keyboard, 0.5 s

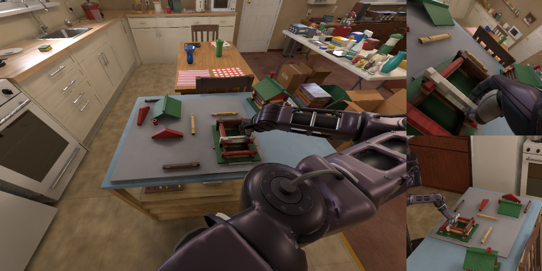R 181 451 384, 0 100 -8, -6 8 100, 14, tips 12 25 105, 20 52 105, 6 52 105, -8 36 47, -18 35 43. Base. Head -45 49. Camera 1356, 0 76 65, 100 0 0

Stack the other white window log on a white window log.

> z13 thumb 0 -9 1 index 0 9 0 middle 0 8 1 ring 0 -1 4 little 0 -2 5
